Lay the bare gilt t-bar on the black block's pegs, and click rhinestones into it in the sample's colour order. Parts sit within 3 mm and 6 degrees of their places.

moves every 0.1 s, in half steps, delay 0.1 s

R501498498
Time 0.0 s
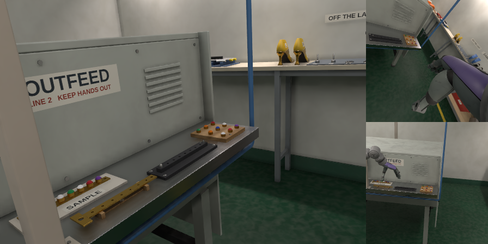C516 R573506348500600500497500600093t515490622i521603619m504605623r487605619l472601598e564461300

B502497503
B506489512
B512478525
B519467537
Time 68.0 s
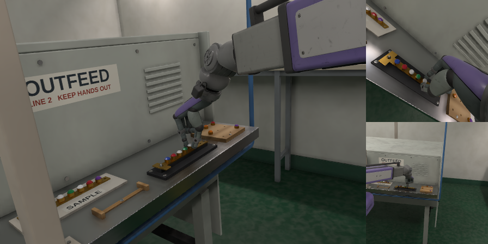C516 R498567420505600496421506561000t516537622i515565623m506535584r492530575l482532568e530511386

Rt499502499i500499500
R500500500t500501500
Rt501499500i500501500r500500501
Rr500499500
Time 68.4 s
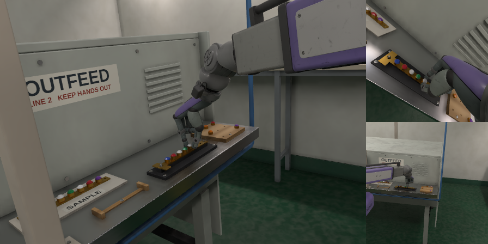C516 R498567420505600496421506561000t515537622i515565623m506535584r492530575l482532568e530511386

Rt501499500i500501500r500500499
Rt500498500i500502500r500500499
Rt500496500i500503500
R502494499t500493500m500500501r500501501l500500501
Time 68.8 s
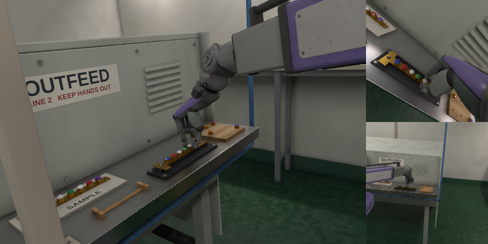C516 R498567420505600496421506561001t516535622i515567623m506535584r492530575l482532568e530511386

R502488499t500494500i500501500m500501502r500501502l500501502
R505484497i500499500m500501502
R508482492502500501500i500498500m500501502l500501502
R514486487501500502500
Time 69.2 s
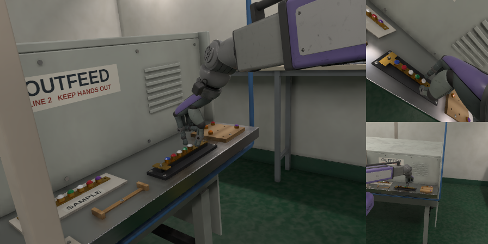C516 R498565420505600496421506561007t515529622i515568623m506536585r492531577l482532569e530510386

R516494488501500502500
R512500493
R505506497
R502512499
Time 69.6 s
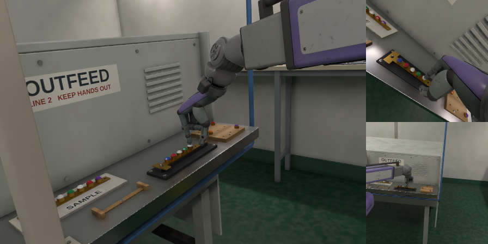C516 R500564418504600497421505561007t515529622i515566623m506536586r492531578l482532570e533509383

R500516500
R500520500
R500526500
R502524499
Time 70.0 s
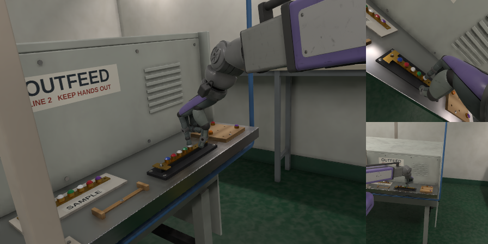C516 R500566418502600498421503562007t515529622i515566623m506536586r492531578l482532570e533511383

hold
hold
R502516499
R502508499
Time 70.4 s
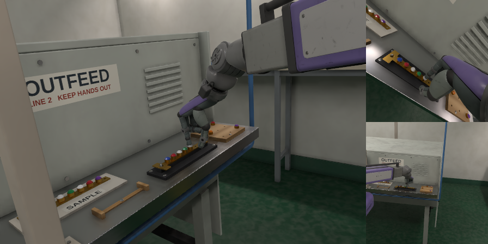C516 R500566418502600499421502562007t515529622i515567623m506536586r492531578l482532570e534511383

R502500499
R502492499
R506488502
R508488508
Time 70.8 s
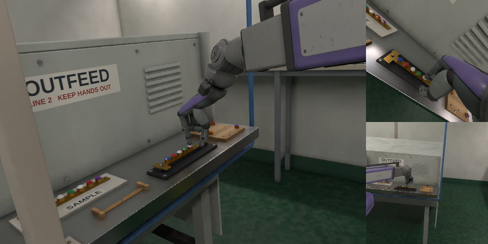C516 R500565418503600498421504561007t515529622i515567623m506536586r492531578l482532570e534510383

R509492521
R511498534
R514500554
R520500570
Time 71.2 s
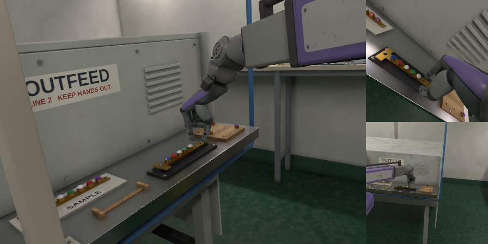C516 R503564424504600497421505561007t515529622i515566623m506536586r492531578l482532570e535508387

R526502588
R527502599
R529502605
R530502603
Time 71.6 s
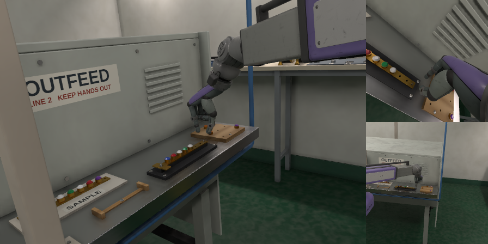C516 R507564443504600497421505561007t515529622i515566623m506536586r492531578l482532570e538509404

R528504601
R527504599
R524502585
R523500575
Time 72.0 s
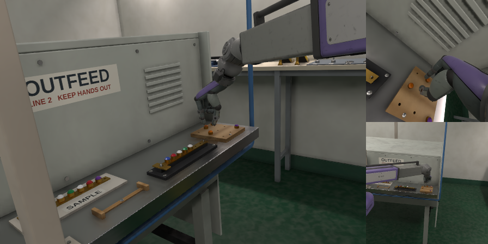C516 R513565464504600497421505561007t515529622i515566623m506536586r492531578l482532570e542510425

R518502557
R513504543
R509508527
R505512514
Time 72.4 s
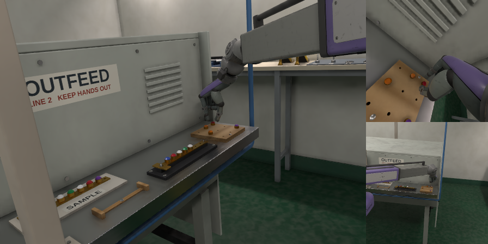C516 R517566476504600497421505561007t515529622i515566623m506536586r492531578l482532570e545511438

R501514504
R500512500
hold
R501500498
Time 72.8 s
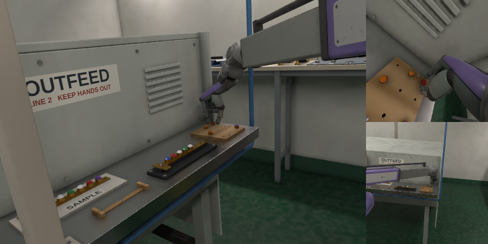C516 R517569477504600497421505561007t515529622i515566623m506536586r492531578l482532570e545514440

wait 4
R499496498
hold
hold
hold
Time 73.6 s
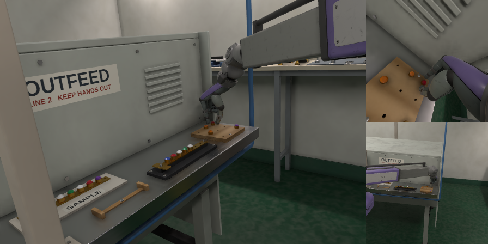C516 R517569477504600497421505561007t515529622i515566623m506536586r492531578l482532570e545514440

R503500497t500504500i501496499
R505500495t500505500i501495499
Ri500498500
Rt499505500i499502501
Ri499507501
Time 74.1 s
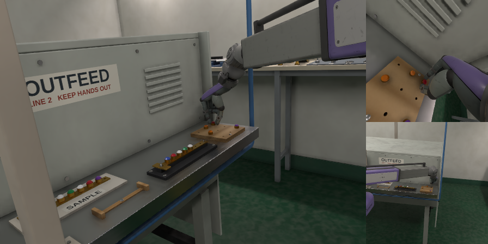C516 R517570477504600497421505561001t515534622i516564622m506536586r492531578l482532570e545514440

R501500498t500504500
Rt500504500
Rt500504500
Rt500501499i500496499
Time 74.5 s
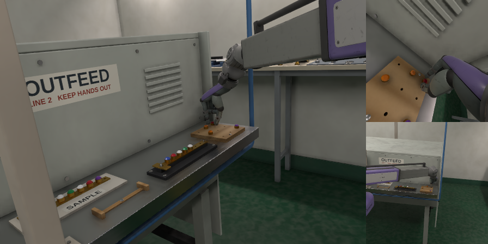C516 R517570477504600497421505561000t515538622i515570623m506536586r492531578l482532570e545515440

Ri500495500m500499499r500500499l501500500
Rm500499498r500499498l501499499
R501500498m500499498
Rm500499498r500499498l501500499
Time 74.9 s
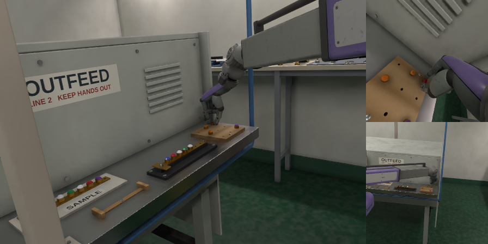C516 R517570477504600497421505561000t515538622i515566623m506536585r492531576l482532569e545515440

hold
hold
R501492498t500502500m500500499r500500498
R501486498
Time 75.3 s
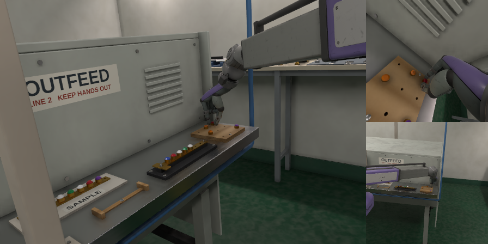C516 R517570477504600497421505561000t515538622i515566623m506535584r492530576l482532568e545514440

R501478496
R498472491i500498500
R491472471
R485478448
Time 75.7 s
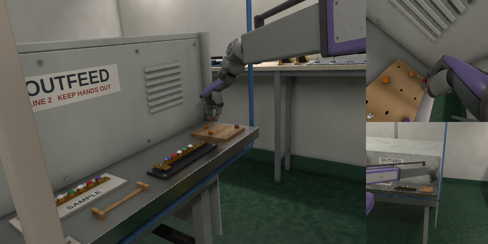C516 R517566475504600497421505561000t515538622i515565623m506535583r492531575l482532568e545511439

R477486425t500502499
R473492410
R471496401
R470498398
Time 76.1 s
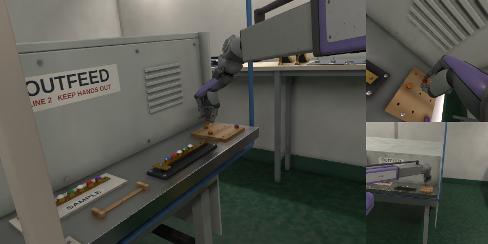C516 R511563456504600498421505562000t515538622i515565623m506535583r492531575l482532568e541509419

R470498403
R472498405
R472500412
R477500425
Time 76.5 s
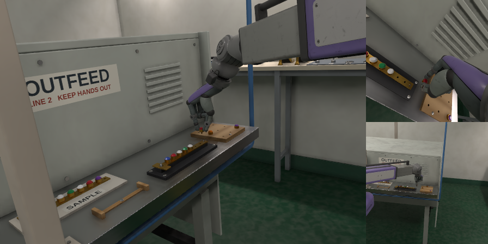C516 R505563437504600498421504562000t515538622i515565623m506535583r492531575l482532568e536508400

R481498439
R486498453
R490498468
R495498480
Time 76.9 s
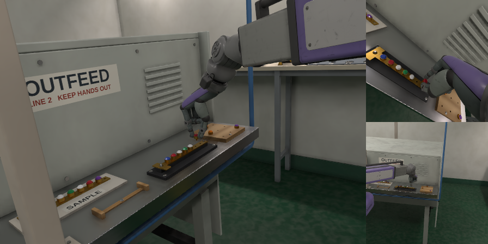C516 R502563426504600498421505561000t515538622i515565623m506535583r492531575l482532568e534508390

hold
hold
hold
R501498498
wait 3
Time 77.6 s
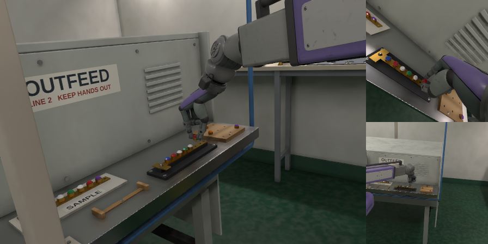C516 R501563425504600497421505561000t515538622i515565623m506535583r492531575l482532568e534508389

R499504498
R497510495
R497510495
R499508496
R501506498t501503500
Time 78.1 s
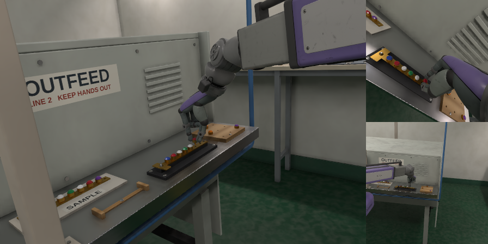C516 R501565424504600497421505561000t515538622i515565623m506535583r492531575l482532568e533509389

R501506498
R502506501
R502506501
hold
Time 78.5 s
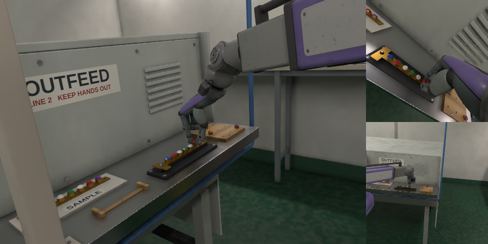C516 R501567424504600497421505561000t515538622i515565623m506535583r492531575l482532568e533511389

R501500498
hold
hold
R500500500t500502499i500499500r500500499
Rt500501500r500500499
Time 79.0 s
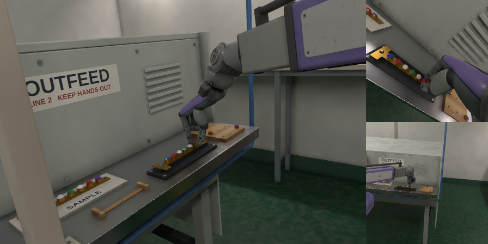C516 R501567424504600497421505561000t515538622i515565623m506535583r492531575l482532568e533511389

R501500498t500499500i500501500r499500500
Rr499500500
Rt500499500i500501500r500500499
Rt500499500i500501500r501500500
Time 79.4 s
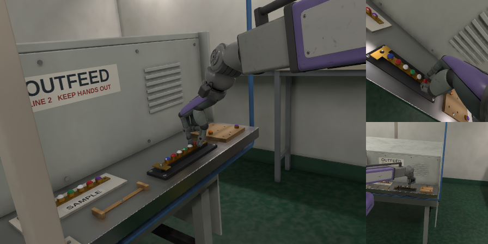C516 R501567424504600497421505561000t515537622i515566623m506535583r491531576l482532568e533512389

R502494501t500497500i500503500
R502488501t500494500i500504500m500500501l500500501
R505482497t500493500i500502500m500501502r499500501l500500502
R508482492i500499500m500501503
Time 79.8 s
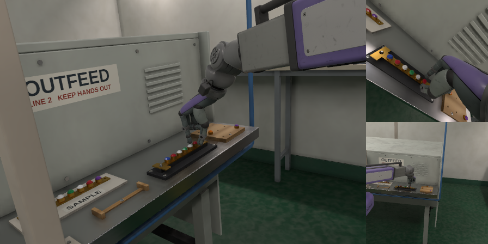C516 R501566424504600497421505561004t515533622i515569623m506535584r492531576l482532568e533511389

R515486490r499500501
R517494490501500502500i500498500l500501501
R512500493i500498500
R505506497500500500500
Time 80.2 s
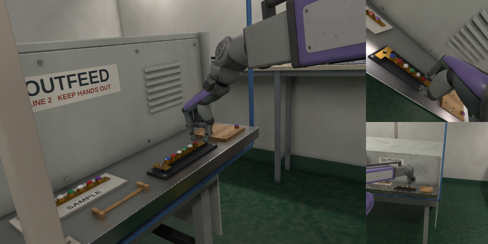C516 R504564422503600498421504561007t515529622i515567623m506536586r491531578l482532570e536509387

R500512500
R500516500
R501520498
R502524499
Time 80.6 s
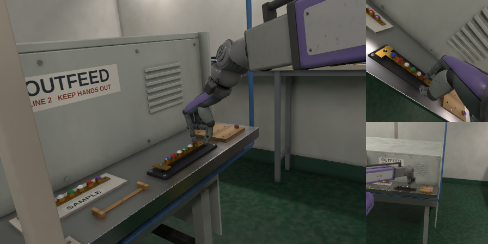C516 R504566422502600498421503562007t515529622i515567623m506536586r491531578l482532570e536510386

R502524499
hold
hold
R502516499
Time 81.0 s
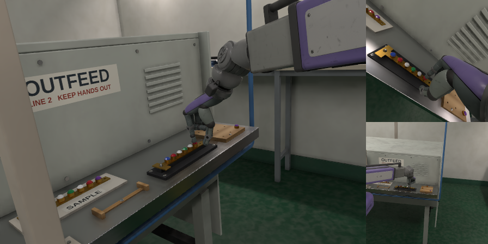C516 R503566422501600499421502562007t515529622i515567623m506536586r491531578l482532570e536511386

R502506499i500499500
R502500499
R502492499i500498500
R505488504
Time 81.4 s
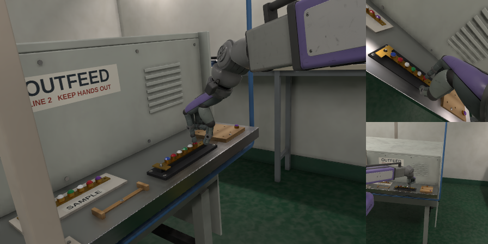C516 R504565422503600498421503561007t515529622i515567623m506536586r491531578l482532570e537510386

R508488508
R516492519i500501500
R523496529i500501500
R534500544
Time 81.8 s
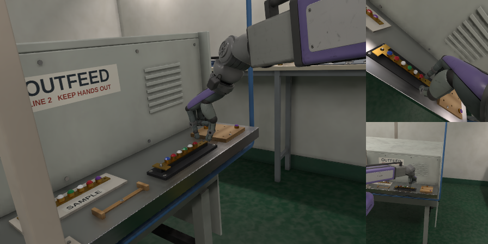C516 R507563426503600497421504561007t515529622i515566623m506536586r491531578l482532570e539508390

R546502558
R557504573
R562504583
R566504586
